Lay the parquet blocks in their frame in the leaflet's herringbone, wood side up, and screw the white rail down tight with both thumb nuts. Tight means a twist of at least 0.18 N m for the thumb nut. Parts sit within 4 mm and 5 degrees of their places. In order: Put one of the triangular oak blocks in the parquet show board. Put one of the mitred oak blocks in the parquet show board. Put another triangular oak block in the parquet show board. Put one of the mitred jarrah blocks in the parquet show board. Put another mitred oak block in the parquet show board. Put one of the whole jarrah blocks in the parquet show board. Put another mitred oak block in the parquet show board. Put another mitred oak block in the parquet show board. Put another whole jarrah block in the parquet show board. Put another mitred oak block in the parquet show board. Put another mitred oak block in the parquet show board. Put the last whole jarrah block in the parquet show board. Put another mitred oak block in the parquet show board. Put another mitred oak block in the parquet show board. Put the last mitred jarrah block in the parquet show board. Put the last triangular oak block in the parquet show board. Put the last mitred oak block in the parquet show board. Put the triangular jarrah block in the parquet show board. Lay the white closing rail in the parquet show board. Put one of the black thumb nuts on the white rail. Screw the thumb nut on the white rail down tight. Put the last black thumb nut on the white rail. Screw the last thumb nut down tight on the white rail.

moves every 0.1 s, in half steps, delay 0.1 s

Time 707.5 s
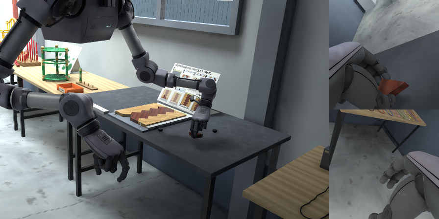C519 R469624449500600500595500470056t515511624i524582625m505582625r489540566l473538559e367571476 L550646592498600495522505597023t515472624i522434625m505434625r488458557l472461552e481580621

L507492491498396498500
L507494489498398498500
L507494489498394498500
L507494491497394496500
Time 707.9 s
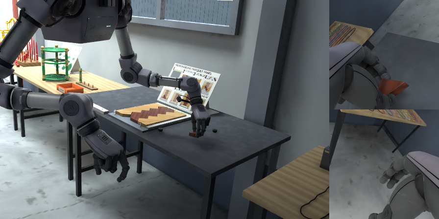C519 R469625449500600500595500470056t515511624i524582625m505582625r489540566l473538559e367571476 L551644590502600495449505586023t515472624i522434625m505435625r488457556l472460551e461584626

L507492491499396496500
L507494491502396498500
L509494489502396498500
L509494489502406498500
